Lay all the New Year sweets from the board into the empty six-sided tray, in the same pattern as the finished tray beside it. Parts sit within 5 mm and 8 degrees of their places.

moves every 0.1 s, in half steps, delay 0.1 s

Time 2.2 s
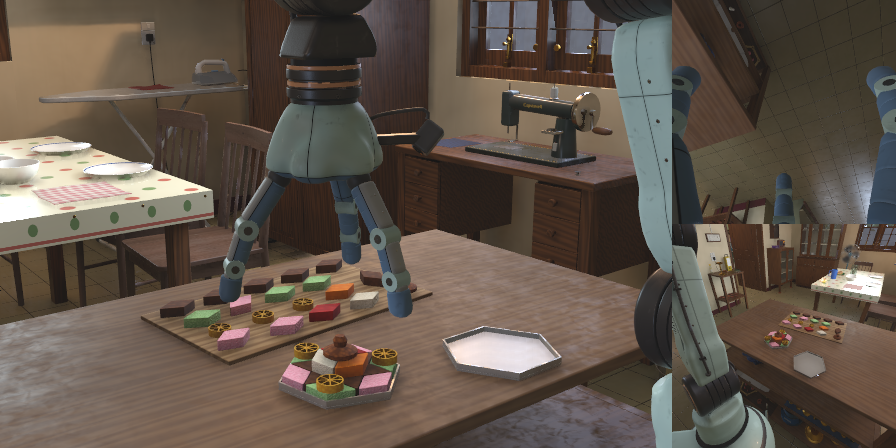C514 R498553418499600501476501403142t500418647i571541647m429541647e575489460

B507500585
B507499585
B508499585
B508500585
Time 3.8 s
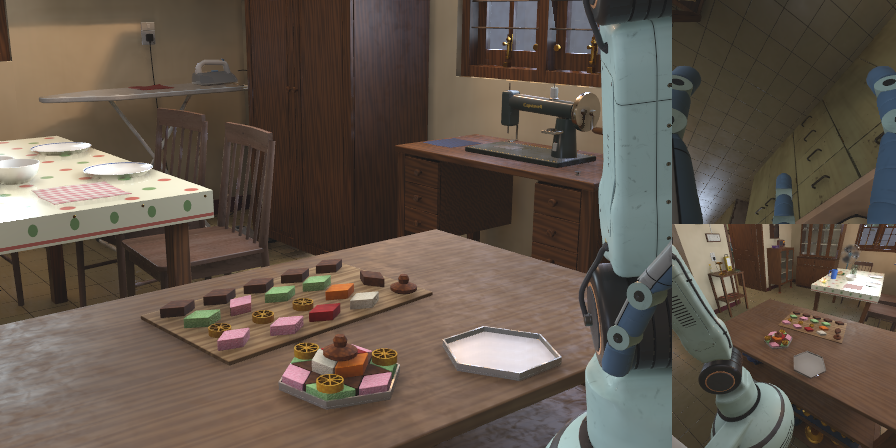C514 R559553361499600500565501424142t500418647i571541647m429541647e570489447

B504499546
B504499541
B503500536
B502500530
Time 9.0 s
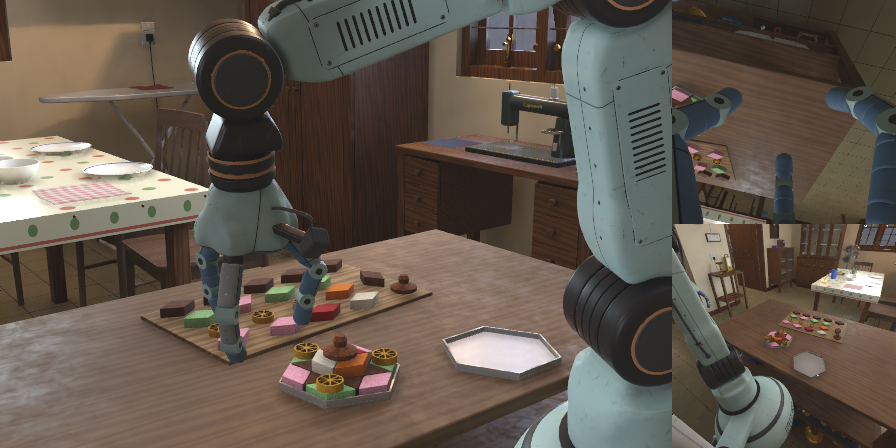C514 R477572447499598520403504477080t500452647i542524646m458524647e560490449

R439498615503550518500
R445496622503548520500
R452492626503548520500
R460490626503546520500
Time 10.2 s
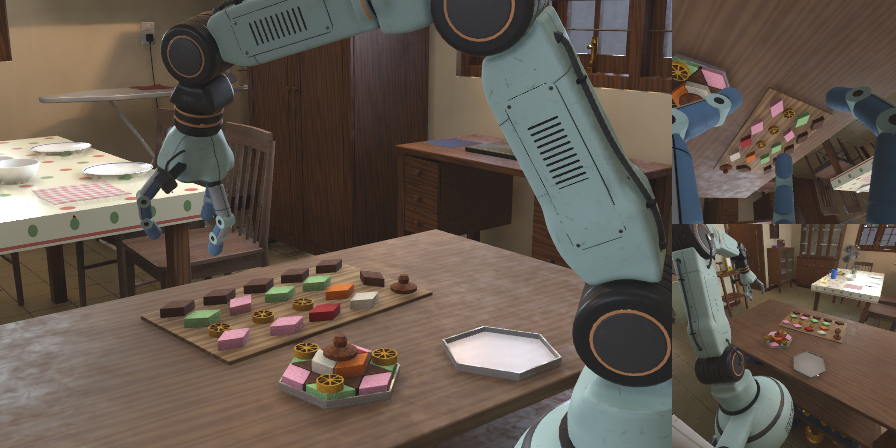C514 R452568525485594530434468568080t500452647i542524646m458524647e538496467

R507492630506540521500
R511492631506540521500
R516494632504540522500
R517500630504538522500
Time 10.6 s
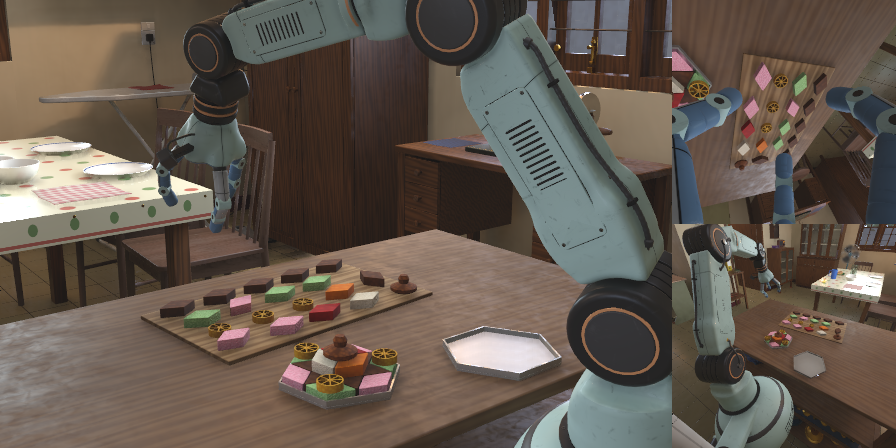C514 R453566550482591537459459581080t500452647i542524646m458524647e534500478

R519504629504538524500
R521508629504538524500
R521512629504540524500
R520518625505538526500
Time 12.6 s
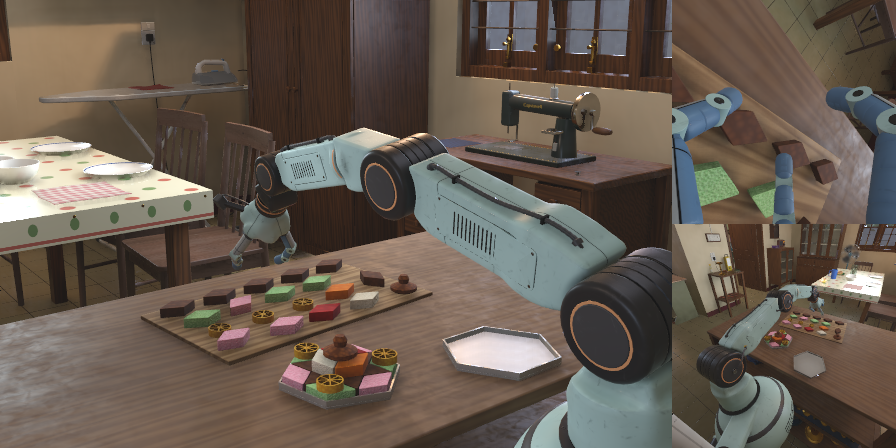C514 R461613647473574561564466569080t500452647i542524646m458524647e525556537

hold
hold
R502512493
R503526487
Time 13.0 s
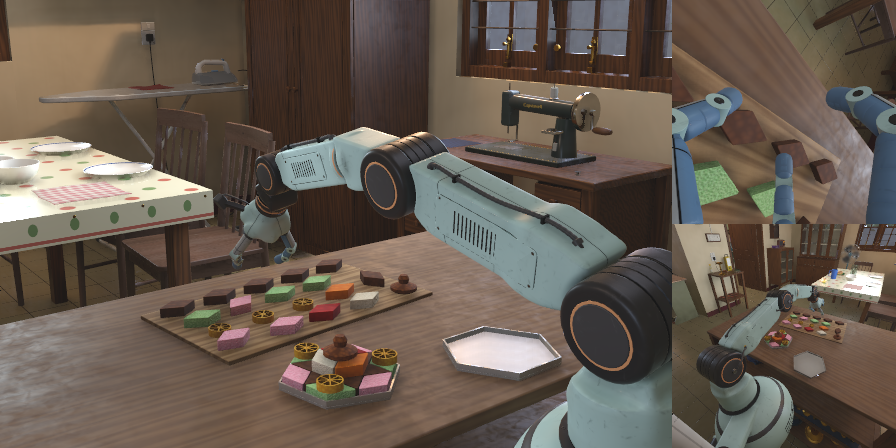C514 R461613647473574561564466569080t500452647i542524646m458524647e525555537

R501536489
R501540496
R500538500
R500530500
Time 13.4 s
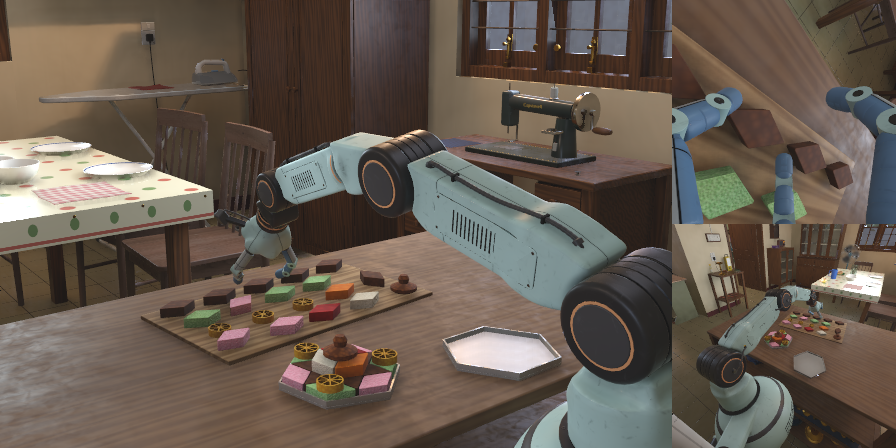C514 R461621645473574561564466569080t500452647i542524646m458524647e524554536

R500516500
hold
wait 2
Rt500512500i489494500m510494500
hold
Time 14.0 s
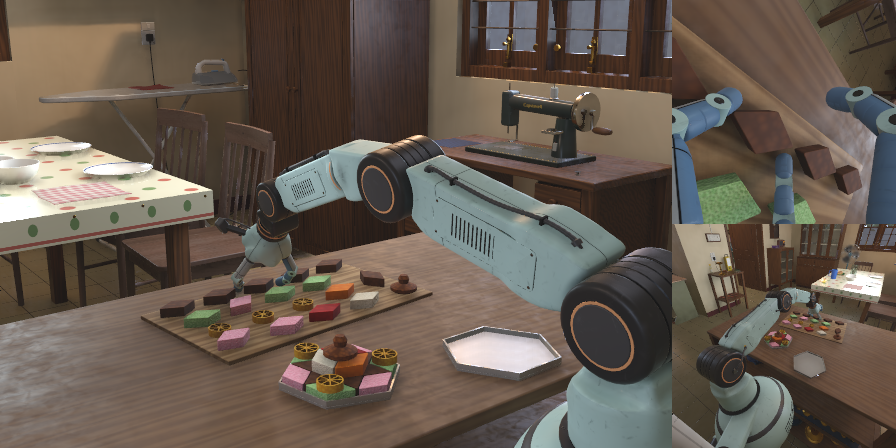C514 R461624645473574561564466569080t500452647i542524646m458524647e524556536

Rt500512500i489494500m510494500
Rt500512500i490494500m511494500
Rt500512500i490494500m511494500
Rt500512500i490494500m511494500
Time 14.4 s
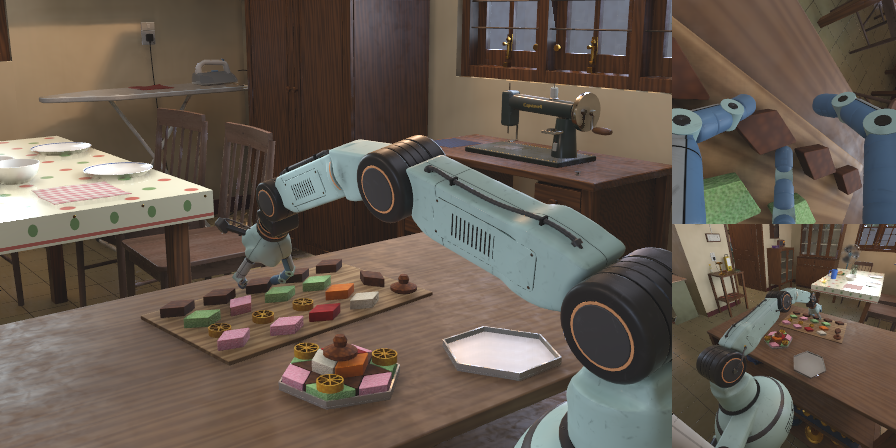C514 R461624645473574561564466569057t500464647i532518646m468519647e524556536

Rt500501499i499500499m502498498
Rt500502497i498499498m505494496
Rt500503497i497499497m506492495
Rt500508498i494497498m508492497
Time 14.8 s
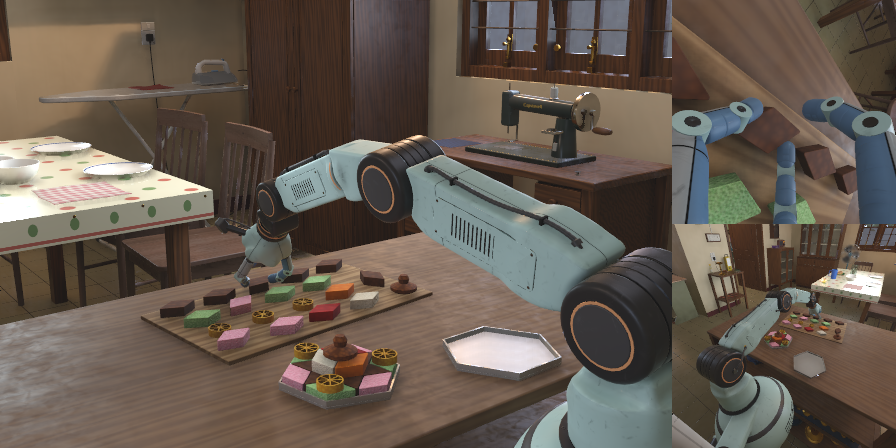C514 R461624645473574561564466569043t500471647i523513646m474518647e524556536

R500494500m506493498
R500482500
R511474493500494500500m506492498
R526474479500484500500m506491498
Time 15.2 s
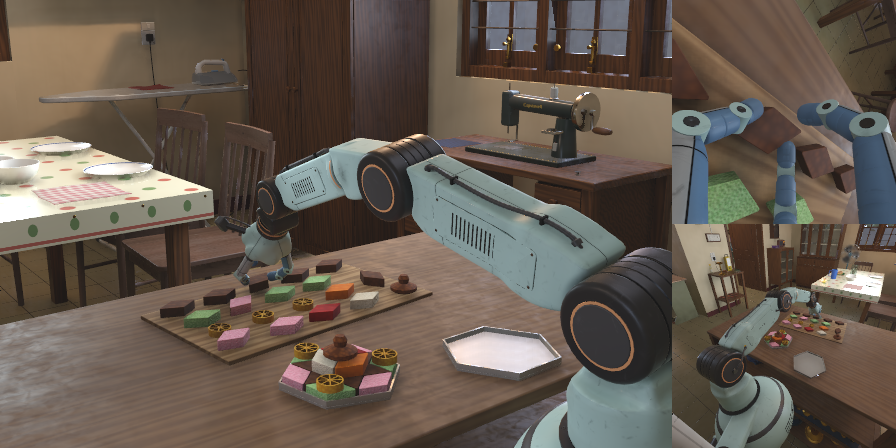C514 R461622645473574561564466569038t500471647i518511644m475517646e524556536

R536478470500480500500
R538484470500480500500
R535492474500480500500
R531494475500480500500m505490497
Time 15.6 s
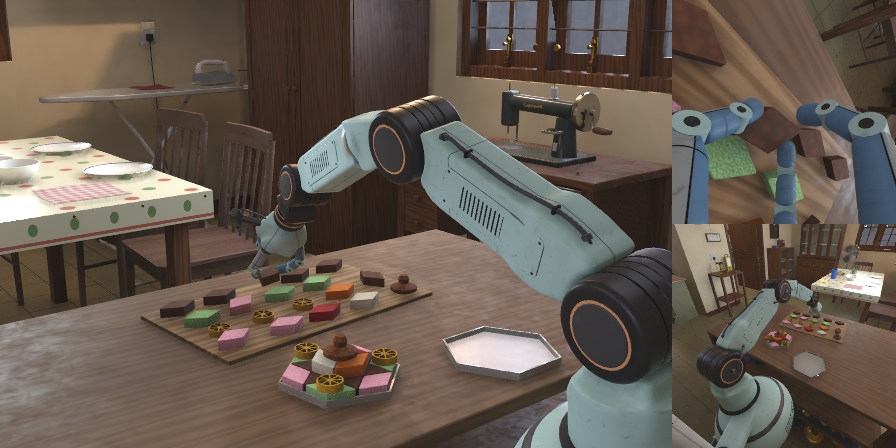C514 R467618640465574558555466576037t500471647i518511644m475517647e528541533

R531494475500482500500
R530496474498482501500
R534496473498480501500
R536496472500478500500
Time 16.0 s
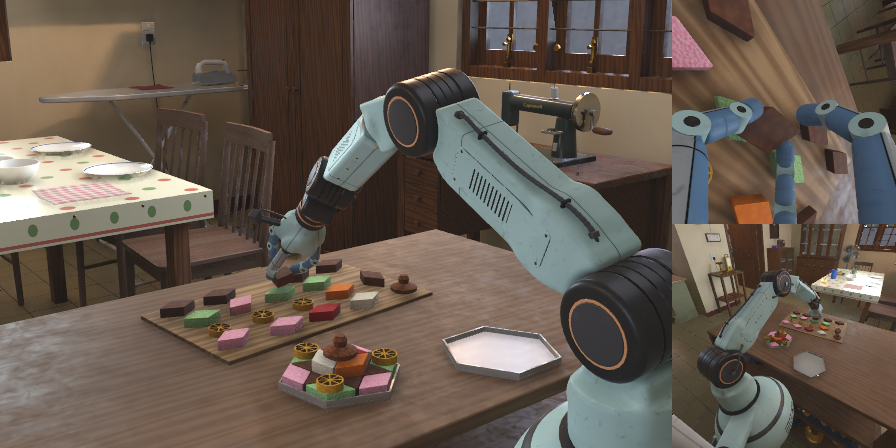C514 R474617634457574552544466583037t500471647i518511644m475516647e533532531

R543496466499474498500
R548494461499468498500
R559494450500462500500
R573496440500454500500
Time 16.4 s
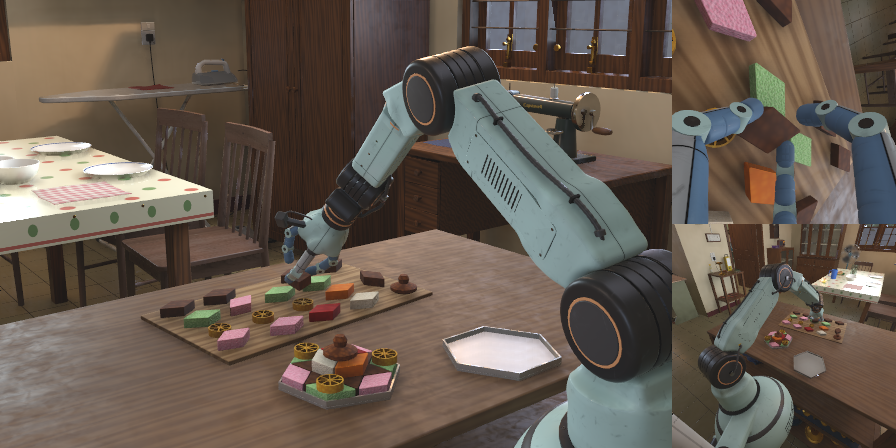C514 R483616627449574543527466590038t500471647i518511644m475516647e539525529

R583496431498448501500
R590496425498444501500
R593498422500442500500
R595498422500440500500
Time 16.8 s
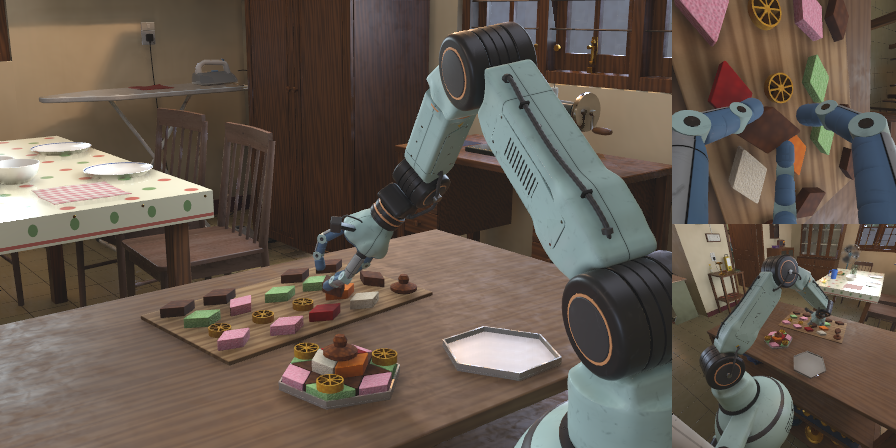C514 R500615612436574522493466594038t500471647i518511644m475516647e551517529

R595500422498438499500
R595502422498438499500m505490497
R595504420498438499500
R593504420498440499500
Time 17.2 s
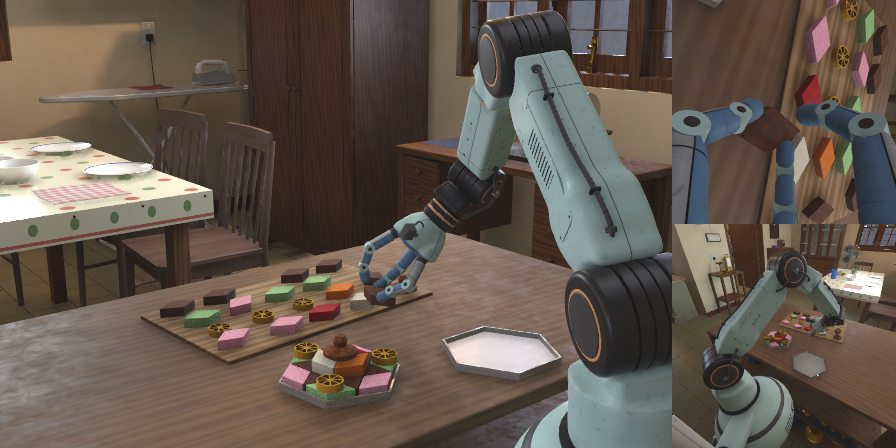C514 R520615594433574494454465582038t500471647i518511644m475516647e563514530

R593506420499440498500
R593506420499438498500
R590508423499440496500
R585512428499446496500
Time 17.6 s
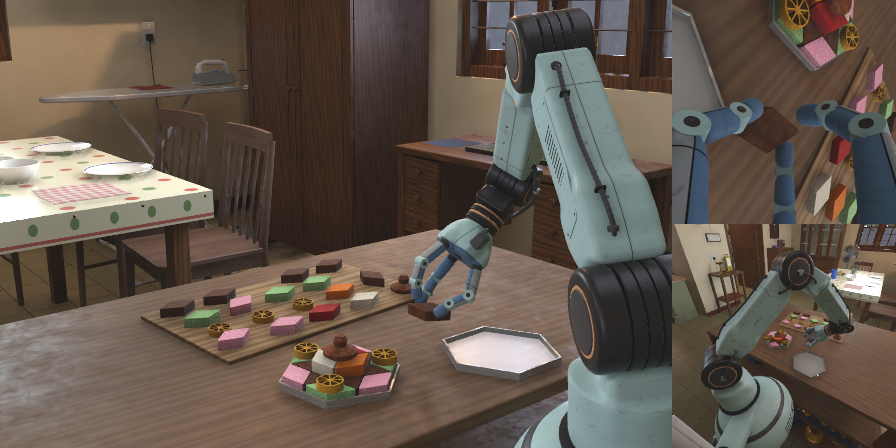C514 R540615576442574466424465554038t500471647i518511644m474516647e571513531

R566514444498456499500
R544514464498470499500
R524512481499484496500
R511506493
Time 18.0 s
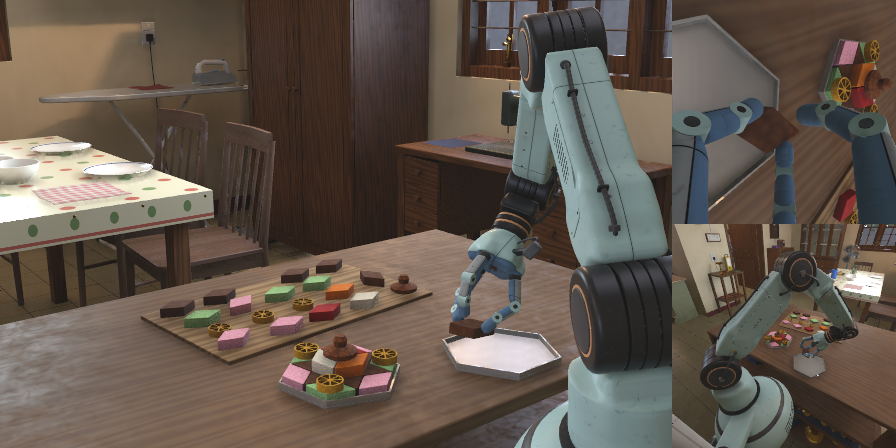C514 R554618563455574450411465528038t500471647i518511644m474516647e574513531

hold
hold
hold
R497510503499490502500
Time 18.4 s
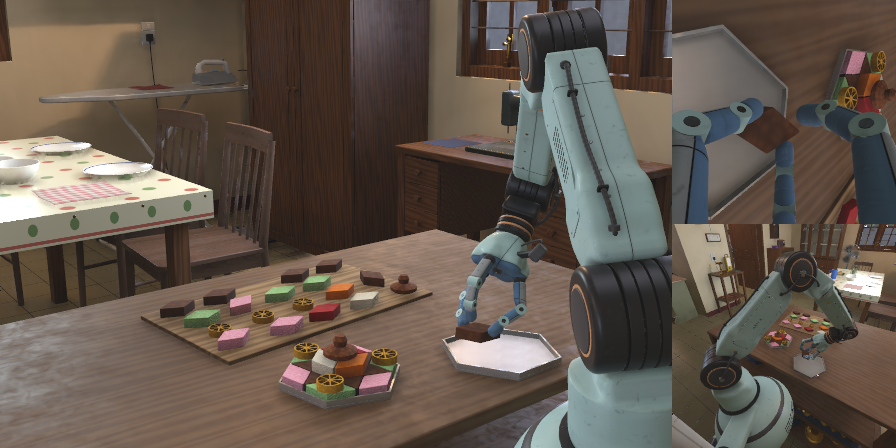C514 R556619562457574448410466526038t500471647i518511644m474516647e574513531

R495520503497482503500
R497526503499486502500
R500526500
R500524500
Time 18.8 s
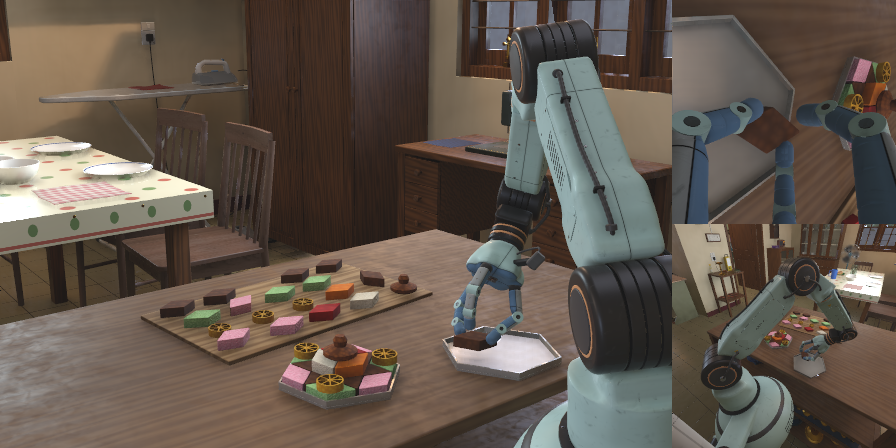C514 R555623563461573444408465518038t500471647i518511644m474516647e573517535

R500522500
hold
R500504500
hold
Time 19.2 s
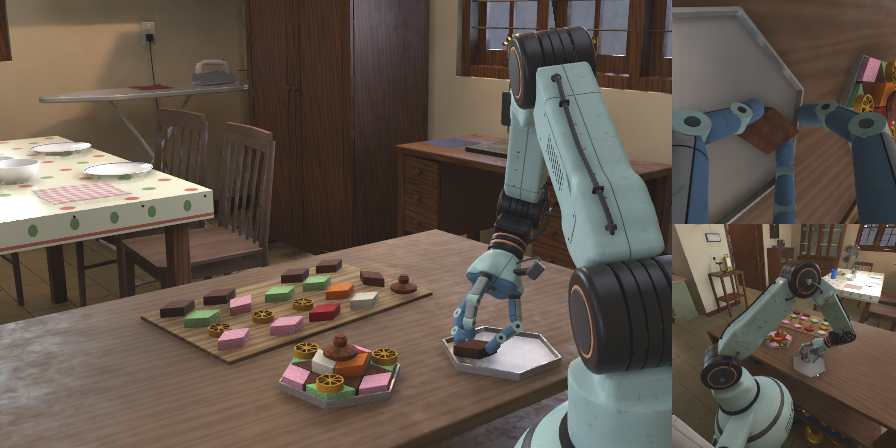C514 R555626562461573444408465518038t500472647i518511644m474516647e573519537

hold
Rt500505498m505494498
R500500500t500502499m501497499
Rt500499500i501501500m499500500
R500498500t500496500i503502500m497501500
R499492498t500494500i505503500m496502500
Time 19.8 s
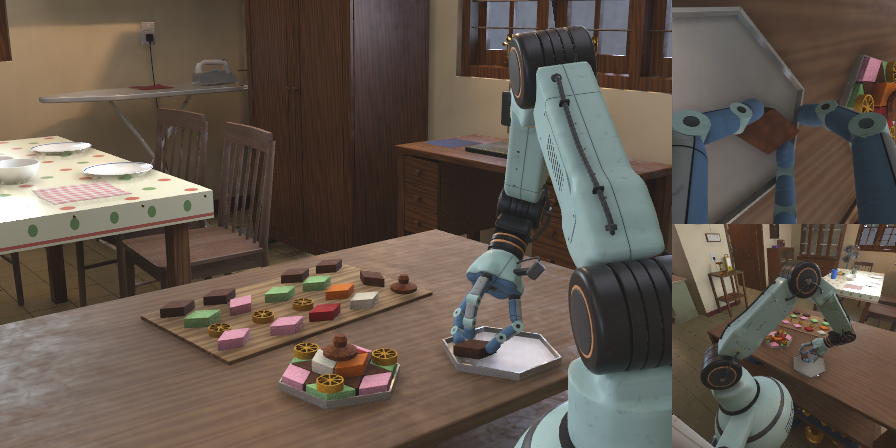C514 R555626562461573444408465518039t500471646i518511644m473517647e573519537

R498488499t500485500i515508502m488506500
R496476501t500488500i515508502m491504499
R489468507500504500500t500493500i513507502
R457466526501516498500m498500500
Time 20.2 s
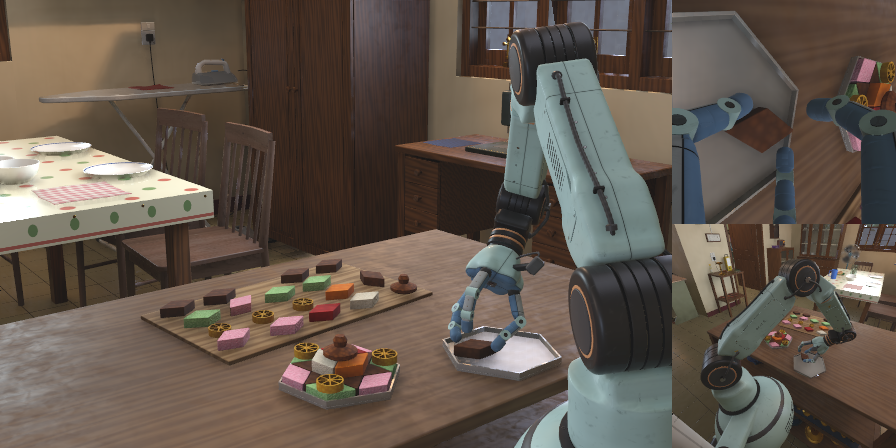C514 R555623562461573444408465518062t500459646i529517645m465521647e572517535

R421470545505526495500i504502501
R402478554505532495500
R399484557503534497500
R400490559503534497500m501500500
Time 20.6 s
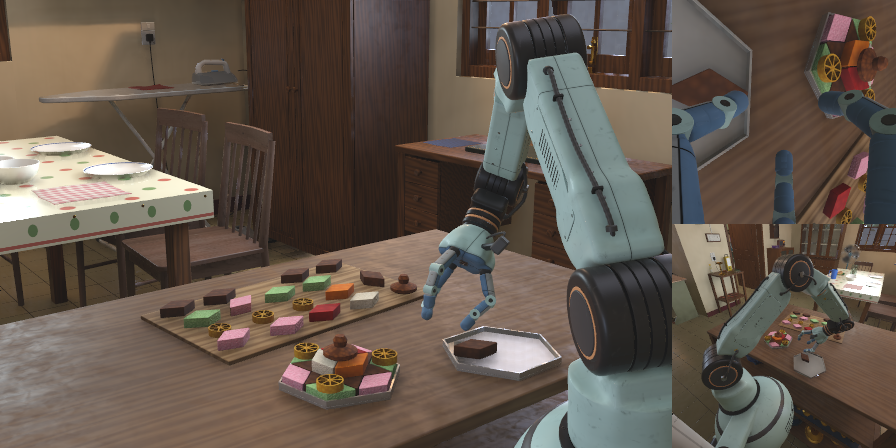C514 R540617571455576453411467532069t500458646i536521646m462522647e567516532

R400494559504536499500
R397496558504538499500
R399496557502536501500
R400496559502536501500
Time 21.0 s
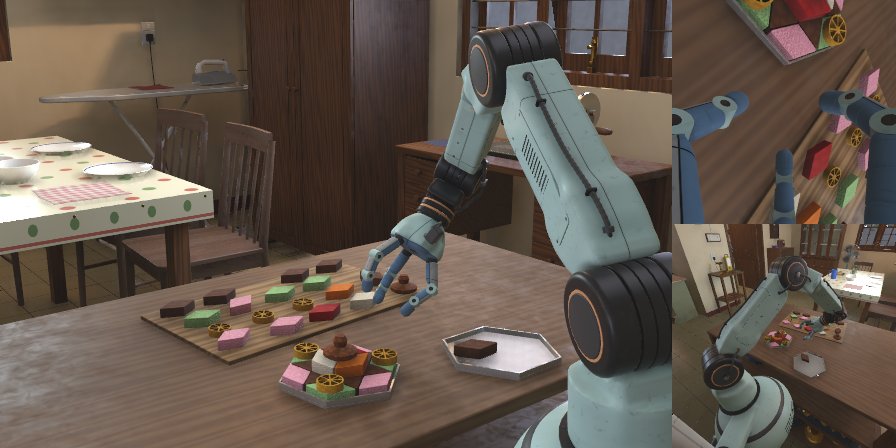C514 R521615582447578465420468551069t500458646i536521647m463522647e558518532

R400498559502536501500
R397500558503536503500
R397502558502536506500
R400502559502536506500
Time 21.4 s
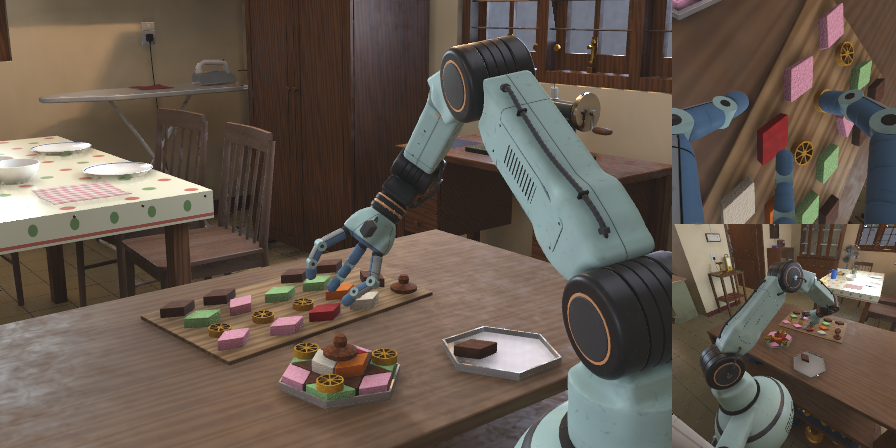C514 R496614597439578483438467571069t500458646i536521647m463522647e550523533

R398502560502536506500
R400504559500536508500
R400506559501536510500
R400508559501536510500
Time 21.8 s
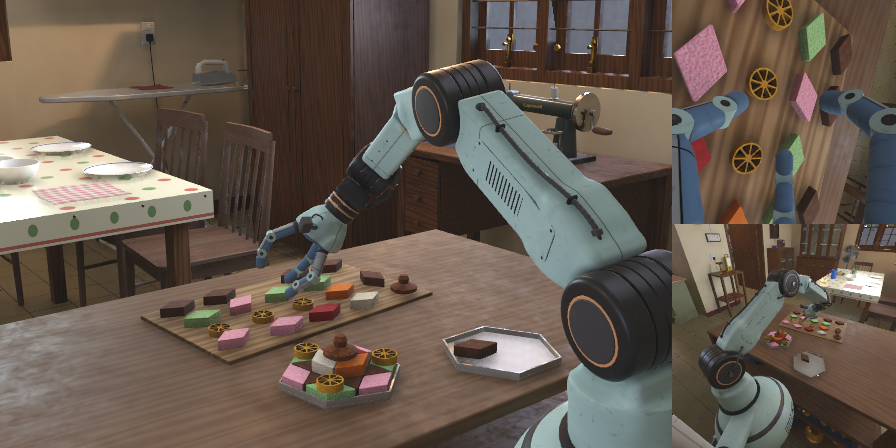C514 R473614610434575499459465584069t500458646i536521647m463522647e541532536

R399508557501534510500
R404512554501532512500
R416514549501528512500
R441514536500520508500
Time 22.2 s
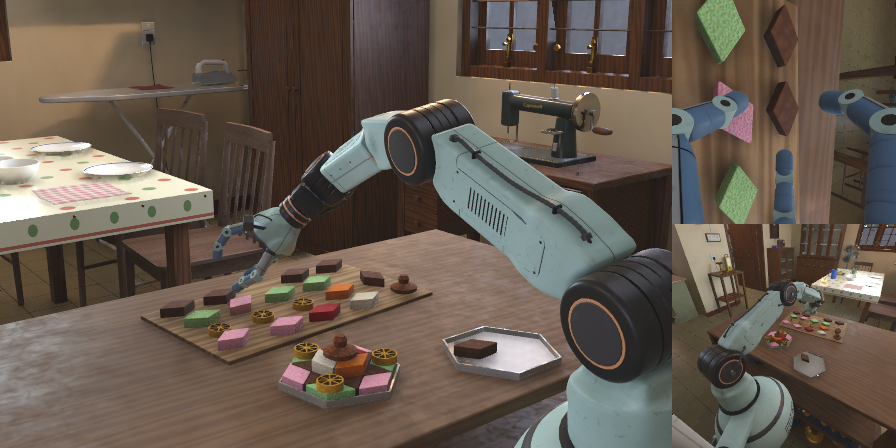C514 R452616622430570516484464592069t500458646i536521647m463522647e532546538

R466514521502514506500
R484510510
hold
hold
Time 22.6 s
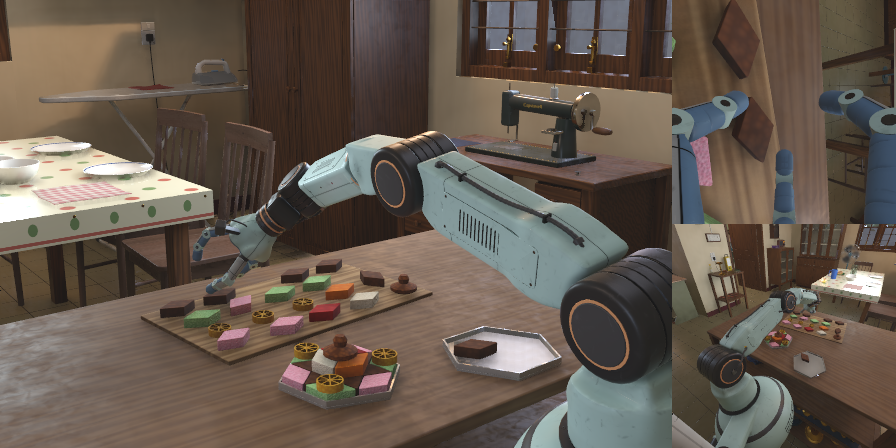C514 R443618627430567523495463593069t500458646i536521647m463522647e528556540

hold
R505508503
R507516502500498500500
R505522503
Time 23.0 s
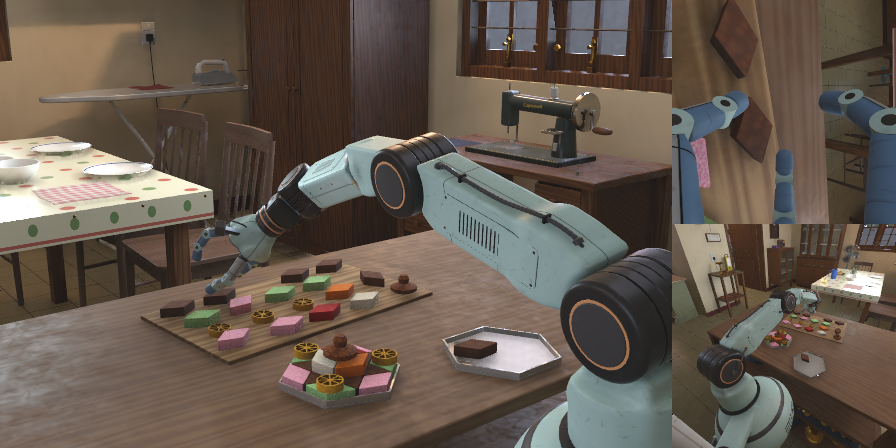C514 R443619628429567523495463593069t500458646i536521647m463522647e529556540

R502522501
R500522500
R500518500
R500510500
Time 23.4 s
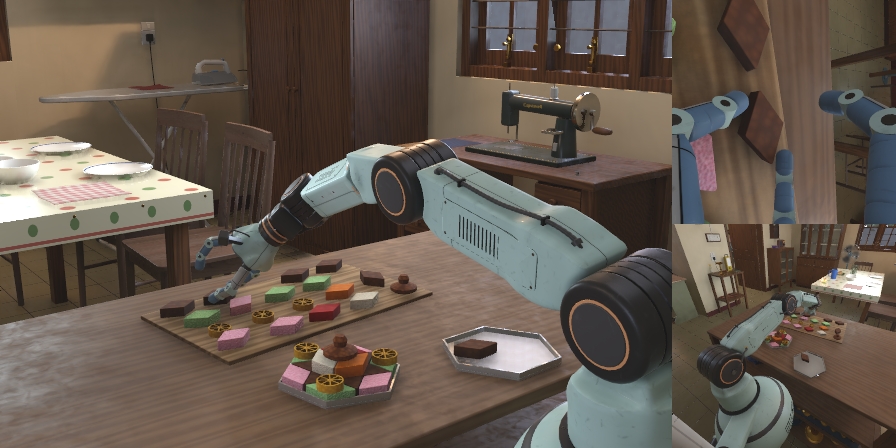C514 R444623628429567523494463593069t500458646i536521647m463522647e529559541

hold
hold
R500500500t500506500i495497500m505497500
Rt500512500i490494500m510493500
Rt500512500i490494500m511493500
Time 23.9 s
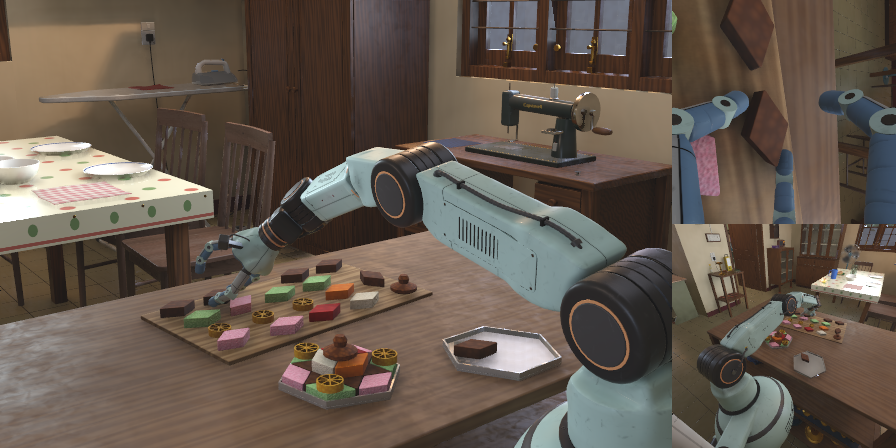C514 R444625628429567523494463593068t500459646i536521647m464521647e529560541

Rt500512500i489494500m511493500
Rt500506500i495497500m505497500
Rt500502499i497499499m504497498
Rt500504497i496498497m507494496
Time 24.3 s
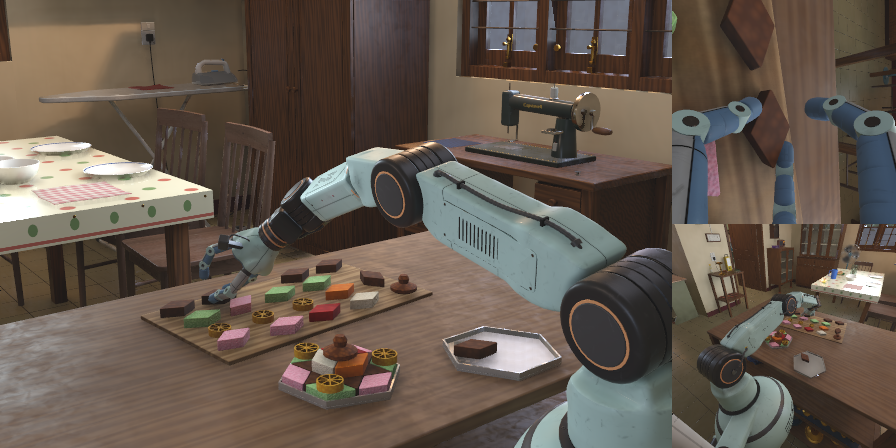C514 R444625628429567523494463593044t500470647i524514647m473517648e529560541

hold
R500498500t500509498i494496498m509493497
R500488500m507493498
R506476498t500509498
